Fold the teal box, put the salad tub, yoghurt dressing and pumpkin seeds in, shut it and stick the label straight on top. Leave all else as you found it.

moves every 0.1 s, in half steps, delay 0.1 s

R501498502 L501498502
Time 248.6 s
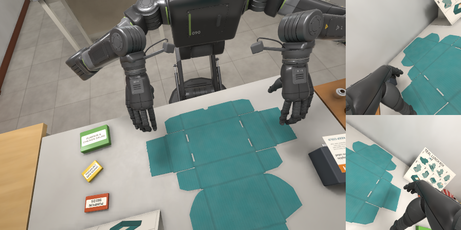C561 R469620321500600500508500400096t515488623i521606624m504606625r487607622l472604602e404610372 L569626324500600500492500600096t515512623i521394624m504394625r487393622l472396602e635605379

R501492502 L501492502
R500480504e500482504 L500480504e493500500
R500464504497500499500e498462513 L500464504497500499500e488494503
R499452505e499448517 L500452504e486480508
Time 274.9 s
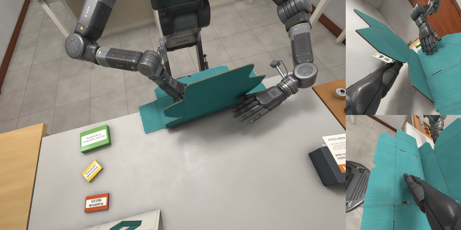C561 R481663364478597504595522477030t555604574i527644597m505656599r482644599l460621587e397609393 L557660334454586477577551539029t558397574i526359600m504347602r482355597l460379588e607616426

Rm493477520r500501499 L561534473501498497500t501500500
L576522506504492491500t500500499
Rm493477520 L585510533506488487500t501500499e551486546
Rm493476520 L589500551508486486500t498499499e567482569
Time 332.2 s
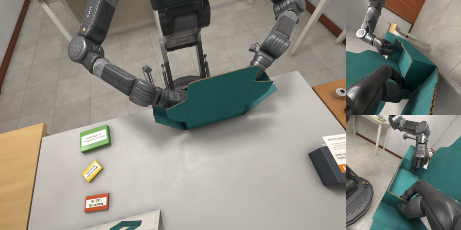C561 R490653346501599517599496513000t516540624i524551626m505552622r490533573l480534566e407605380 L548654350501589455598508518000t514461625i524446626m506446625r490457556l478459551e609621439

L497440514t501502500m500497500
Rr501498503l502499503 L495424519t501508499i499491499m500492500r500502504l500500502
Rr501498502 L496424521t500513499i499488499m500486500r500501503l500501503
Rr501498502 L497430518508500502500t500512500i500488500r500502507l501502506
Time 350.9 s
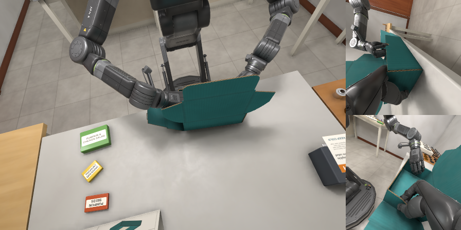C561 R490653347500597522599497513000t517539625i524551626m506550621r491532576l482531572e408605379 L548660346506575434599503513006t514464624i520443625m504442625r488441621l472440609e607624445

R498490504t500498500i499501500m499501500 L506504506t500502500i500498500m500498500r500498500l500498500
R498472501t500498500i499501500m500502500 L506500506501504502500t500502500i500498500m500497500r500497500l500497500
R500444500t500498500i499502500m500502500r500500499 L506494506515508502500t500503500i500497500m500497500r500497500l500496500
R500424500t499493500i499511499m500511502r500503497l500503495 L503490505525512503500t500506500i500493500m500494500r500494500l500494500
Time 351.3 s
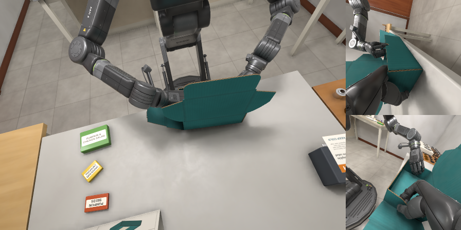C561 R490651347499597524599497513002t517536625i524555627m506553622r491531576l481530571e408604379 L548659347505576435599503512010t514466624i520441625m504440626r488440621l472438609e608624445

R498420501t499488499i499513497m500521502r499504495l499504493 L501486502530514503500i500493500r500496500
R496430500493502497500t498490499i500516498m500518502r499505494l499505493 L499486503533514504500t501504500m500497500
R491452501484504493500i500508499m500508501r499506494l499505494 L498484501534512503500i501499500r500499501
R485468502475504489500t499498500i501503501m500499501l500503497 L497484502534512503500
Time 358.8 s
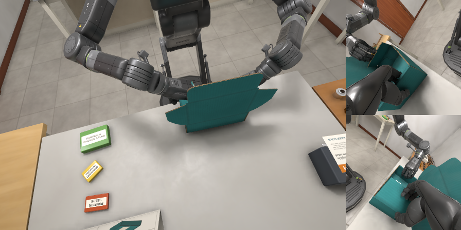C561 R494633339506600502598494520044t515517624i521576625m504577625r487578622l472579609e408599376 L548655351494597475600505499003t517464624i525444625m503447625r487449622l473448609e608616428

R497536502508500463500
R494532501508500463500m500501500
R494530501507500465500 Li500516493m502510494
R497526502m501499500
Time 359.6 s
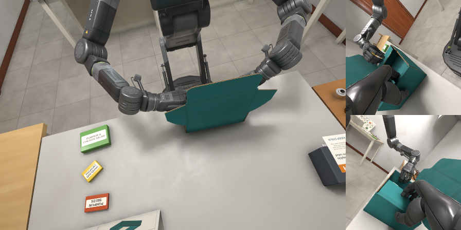C561 R495645339535593508592464518046t515517624i521577625m504580626r487578622l472579609e406610385 L548655351494597475600505498003t515463624i519444625m505446625r488448622l473448609e608616428

R508510505493500539500
R508508505491500540500
R508508505490500538500m500498499
R507510503492498537500
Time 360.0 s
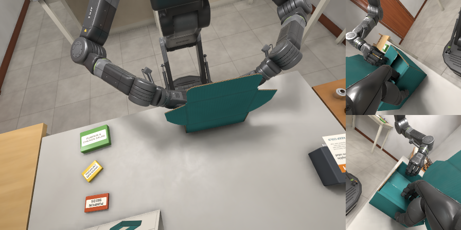C561 R496648339508600503598492520044t515517624i521577625m504576625r487578622l472579609e410604379 L548655350494597475600505498003t515463624i519444625m505446625r488448622l473448609e608616428

R507512503494498536500
R504518500495500526500m500501501
R502528496496500516500
R500538493m500502501
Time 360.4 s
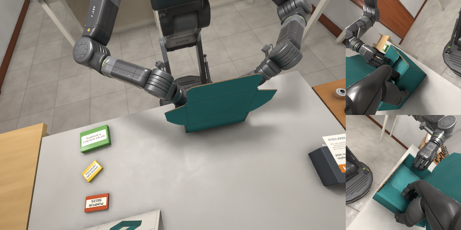C561 R497651339484599498597516520043t515517624i521577625m504575624r487578622l472579609e416601373 L548655350494597475600506498003t515463624i519444625m505446625r488448622l473448609e608616428

R500540493499500503500
R500526496
hold
hold
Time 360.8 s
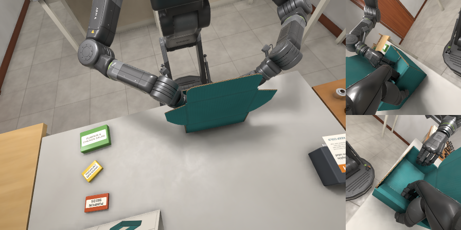C561 R497658338481598498596519520045t515517624i521577625m504577625r487578622l472579609e419604373 L548655350494597475600505498003t515463624i519444625m505446625r488448622l473448609e608616428

hold
R496500500t500505500r500495500l500495500
R493502500499502498500
R493502500501504497500r500495500
R493502500t500504500r500495500l500495500
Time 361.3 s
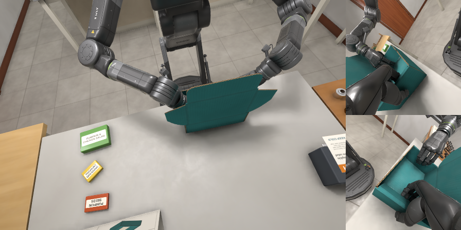C561 R496659338481598497596519519042t515520624i521577625m504577625r487574622l472575609e419604374 L548655351494597475600505498003t515463624i519444625m505446625r488448622l473448609e608616428

R492502498501502497500t499500500r501500500l500499500
R492502498t500506499i500496500m500498500r500499500
R491502501501502497500t500506499i500495500m500497500r500498500l501501500
R491502501501502497500r500499500
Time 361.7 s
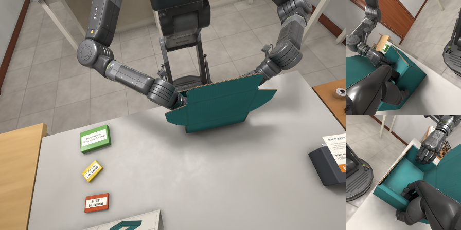C561 R495659337483599498597517518039t515522624i521577626m504577625r488574622l472573609e417604374 L548655350494597475600505498003t515463624i519444625m505446625r488448622l473448609e608616428

R493500500500502493500t500504499i500495499m500497499r500498500l500498500
R493498500502502487500t500504499i500495499m500497499l500497500
R494498501501502483500
R491500501503500482500t500503500m500497500r500498499
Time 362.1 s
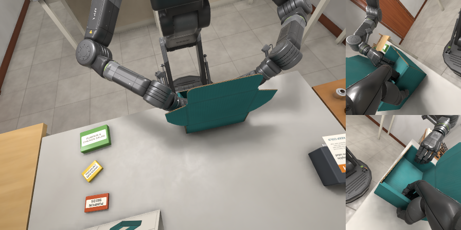C561 R494660337488599499598512517030t515528623i521573625m504574625r487572622l472572609e415605376 L548655350494597475600506498003t515463624i519444625m505446625r488448622l473448609e608616428

R491500501503500482500t500504500i500495500 Lt500472487m500510495
R493500500502500485500t501505499i500494499m500497500r500497499
R493498500502500485500t501506499i500493499m500496500r500498500l500498500
R490498499502500485500t501507498i500492498m500495499
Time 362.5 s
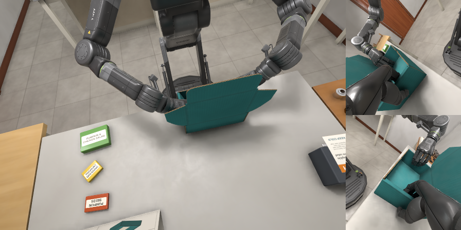C561 R493660337501600501599499517027t515530623i521573626m504573625r487572621l473570609e412607379 L548655350494597475600506498003t515463624i519443625m505446625r488448622l473448609e608616428

Rt500508498i500492499m500495499r500498500
R496498500500500496500t500508498i500490498m500494498r500497499l500499500
Rt500509498m500493498r500496499
Rt501510497i499489498l500498500
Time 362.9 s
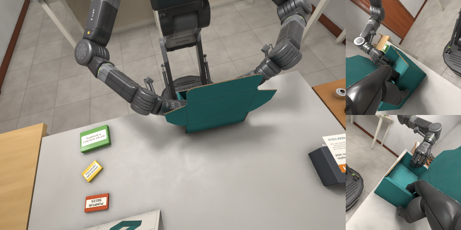C561 R493660337508600502598492517024t515532623i521572626m504572626r487572622l472569609e410608381 L548655350494597475600506498003t515463624i519443625m504445625r488448622l473448609e608616428

Rt501512496i499488497m500493498
Rt501513496i499488497m500493498
Rt501514496i500487497m500492498r501496499
Rt501515495l501498500
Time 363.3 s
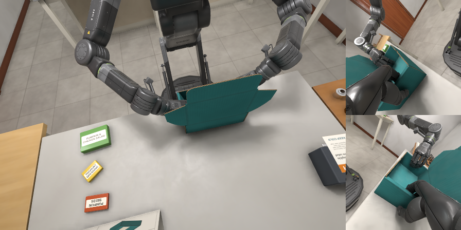C561 R493660337508600502598491517023t515533623i521571625m504571625r487571621l472568609e410609381 L548655350494597475600506498003t515463624i519443625m504445625r488448622l473448609e608616427

Rt501516495i500486497
Rt501518494m501492498
Rt501518493i499486496m501492497l500498499
Rt502519493i499486496m501492497r500497500
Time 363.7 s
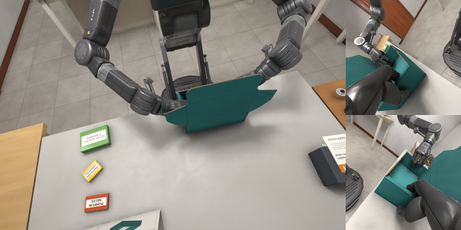C561 R493660337508600502598491517019t516535623i521568625m504569625r488569621l473567609e410608381 L548655350494597475600506498003t515463624i519443625m504446625r488448622l473448609e608616428

Rt502520493i499486496
hold
R501498502t502520492i499486496m500493498r500497499
Rt502521491i499485496m500492498r500496499l500499500
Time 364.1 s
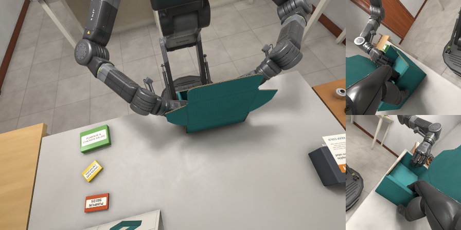C561 R492660337508600502598492517013t516538622i521565625m505566624r488567621l473565609e410608381 L549655350494597475600505498003t515463624i519444625m504446625r488448622l473448609e608616428

R504498502501500502500t502518492i500487496m500493498 Lt499472487m500511495
R507498503498500508500t501512495i500492497m500496499r500499500l500500501
R511498503497500514500t501508498i500495499m500499500r500501501
R512498504497500518500t501506498i500497499
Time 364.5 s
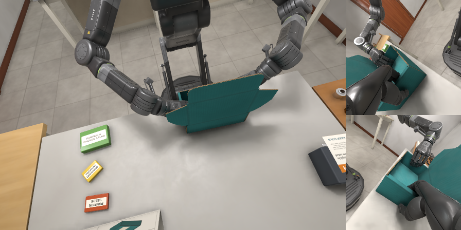C561 R492660336506600502598494517008t515539622i521562624m504563624r488564620l473565609e411608381 L549655351495597475600505498003t515463624i519444625m503446625r488448622l473448609e608616428

R514498503497498518500t501505499i500498500m500501501l500499500
R512502504497498518500t501505499i500500499
R511502503497498514500t501505498i500501500
R508502505498500508500t501505498l500499500
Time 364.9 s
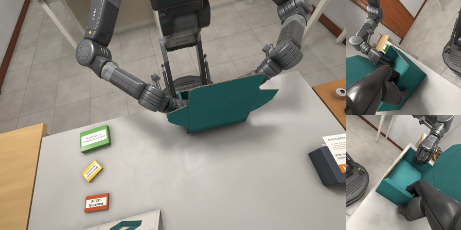C561 R494660336493600500598507517011t515535623i521561624m504563624r488565621l473565609e414606377 L549656351495597475600505499003t515464624i519444625m503447625r488449622l473448609e608616428

R505500504i500500501
hold
Rt501506499l500499500
hold
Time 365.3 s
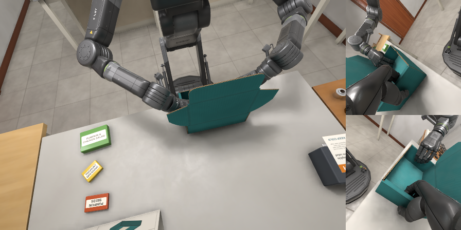C561 R494661336489599499598511517013t515534624i521561625m504563625r488565621l473563609e415606376 L549656351495597475600505499003t515464624i519444625m503447625r488449622l473448609e608616428

Rm500501500
Ri500501500
Rt502514495i500496498m500498499r500499500
Rt503525490i500490496m500495498r500497499l500499500
R499498503503500493500t504528488i499489496m500494498r500497499
R497496502504500484500t504528487i499489496m500494498r500497499l500498499e485502509
R494496501503500477500i499488496
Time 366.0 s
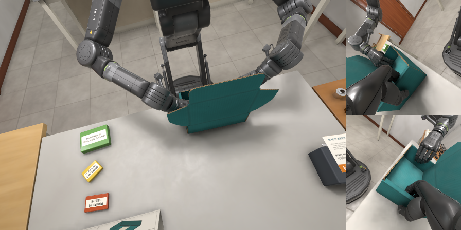C561 R494661336490600500598510517008t515537623i521559624m504561623r488562621l473562609e415606377 L549656351495597475600505499003t515464624i519445625m503447625r488449622l473448609e608616428

R494496501503500475500t503524489i500488496m500495499
R492496502503500475500i500487495m500495498r500499500
R491496501503500475500i500486495m500494498
R494496501502500480500t503523489i499485494m500493497
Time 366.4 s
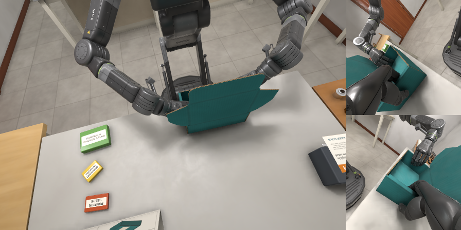C561 R493661336506600502598493517004t515541622i521559624m504560624r488561620l473561609e411608380 L549655351495597475600505499003t515464624i519445625m503447625r488449622l473448609e608616428

R496498500r500498500
R500496500501500497500 Lt498471487r500503498
hold
hold
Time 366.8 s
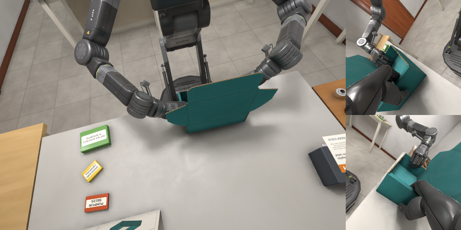C561 R492660336515599504597485517003t515541622i520559624m504560624r488561621l472562609e409609382 L548655350494597475600505498003t514464624i519445625m503447625r488449621l473448609e608616428

R502498503499500505500t502517494i500490497m500495498
R504498502497500514500t502512496i501492498m500496499 Lt499471487r500502499
R508498502496500521500t501509498i501494498m500497499r500499500
R510498501496502524500t501507498
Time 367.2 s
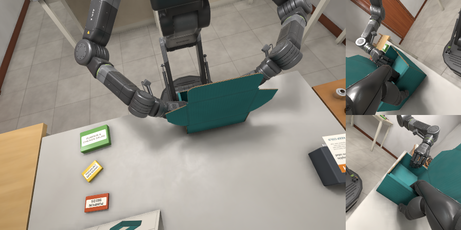C561 R492661336510599503598490518004t515540623i520559625m504560624r488561621l472562609e410608381 L548655351494597475600505498003t514464624i519444625m503447625r487449621l473448609e608616428

R510498501496500524500t501506498m501498499l500501501
R508500502496500524500t500506498i499496498m501499499
R507500503497500518500t500506498i499497499
Rt500506498i500498499m500501500l500499500
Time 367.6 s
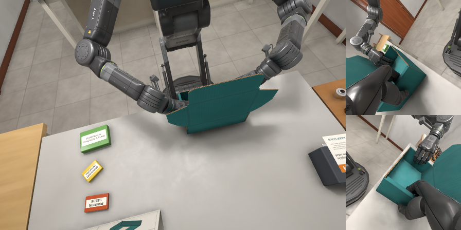C561 R493661336493600500598507518006t515538624i521558624m504559624r488560621l473562609e414606377 L549656351494597475600505499003t514464624i519444625m503447625r487449621l473448609e608616428

Rt500506498i500499500
hold
Rt500505499
Rl500499500
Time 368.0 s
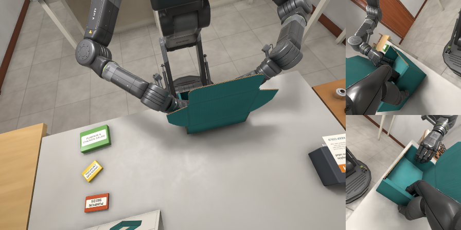C561 R493661336489599499598511518007t515537624i521559624m504560624r488560621l473561609e415605376 L549655351495597475600505499003t514464624i519445625m503447625r487449621l473448609e608616428

hold
Rt501509497i500496499m500499500
Rt502519493i500491497m500496499r500499500l500499500
R500500500501500497500t503528487i499486495m500494498r500498499l500498499
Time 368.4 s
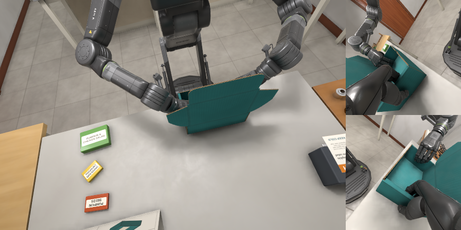C561 R493661336489599499598511518007t515537624i521558624m504560624r488560621l473560609e415605376 L549655351495597475600505499003t514464624i519444625m503447625r487449621l473448609e608616428

R498500501501500490500t503528487m500494498
R497498502503500482500t503528487i499486494m500494498r500498499
R495498503504500476500r500498500
R496498500503500475500 Lm502510494r500501500
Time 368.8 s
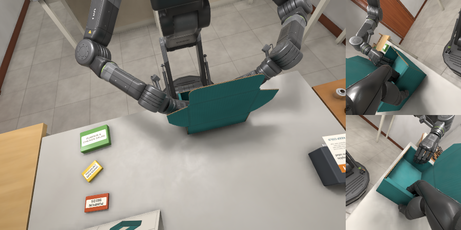C561 R493661336495600500598505518004t514539623i520558624m504559624r488559620l473559608e413606378 L549656351495597475600505499003t514464624i519444625m503447625r487449621l473448609e608616428

R496498500503500475500t504527487i500485494
R496498500504500476500
R498498501502502485500m500493497r501496499
hold
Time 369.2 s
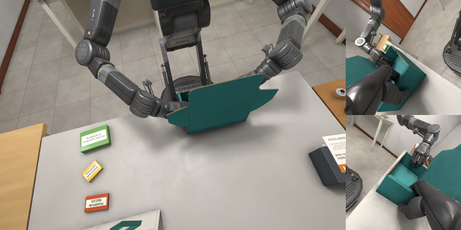C561 R493661336512599503598488518003t515540623i520558625m504559625r487560621l472560609e411609381 L549655350495597475600505499003t514464624i519444625m505447625r487448622l473448609e608616428

R501496502
hold
R502496499501500497500 L498498501500500500500
R504498488501496497500 L500498496500496500500
R509498476501494497500t504525488i500484493 L501498490500494500500
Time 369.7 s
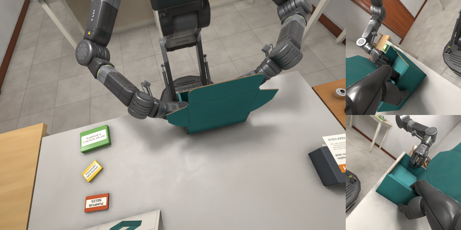C561 R493660336514599504597485518003t515540623i520558625m504559625r488559622l473561609e410609382 L549655350495597475600505499003t514464624i519444625m505447625r487448622l473448609e608616428

R508496479500496500500 L501498490
R504496491500498500500 L500498496498498501500
hold
hold
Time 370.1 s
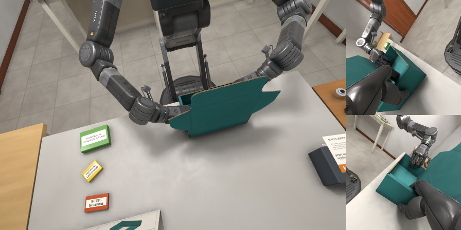C561 R494661332514599505597485521003t515540623i522558625m504559625r488559622l473561609e415609379 L549656348495597475600505502003t514464624i519445625m505447625r487448622l473448609e608616427

R500496504486502497500t503522490i498487494 L497496502500500500500
R500496504472502496500t502518493i499489495m501495497r500497499e466500518 Lr501502499
R501496506466502497500t501514495i499491497m501496498l500499500
R501496506466502497500t501512496i500492497
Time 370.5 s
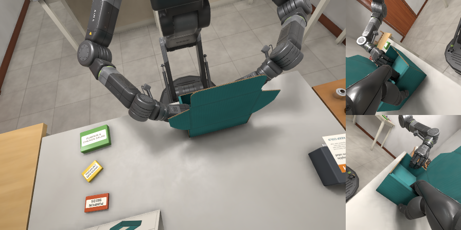C561 R494660332515599496596486522004t515539623i521558625m504559625r488559622l472561609e411609381 L549655348496597474600505502003t514464624i519445625m505447625r487448622l473448609e608616427

R501496506465502496500t501511496i499493497m500497498r500498499
R501496506465502496500t500510497m500498499
R500496507466502497500t500510497i499495498
R500496507466502497500t500510497r500499500
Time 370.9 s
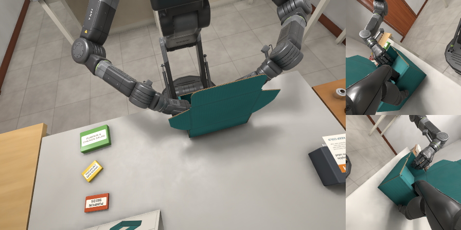C561 R494660332517594471597490524005t515538624i521557624m504558624r488559621l473560609e404610386 L549655348496597474600505502003t514464624i519444625m505447625r487449621l473448609e608616427

R500498507466502497500t500510497i500496499
R501498506466502497500m500499500
R501498506466502497500t500509497
R500498504467500496500
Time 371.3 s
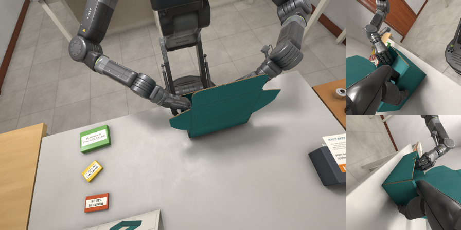C561 R494659332517584449597495525006t515537624i521557624m504558624r488559622l473560609e400611392 L549655348496597474600505502003t514464624i519444625m505447625r487449621l473448609e608616427

R499504503477500497500i500497499r500498499 Lt500471487
R499514503
R498524501t498510497r500499500
R497530502
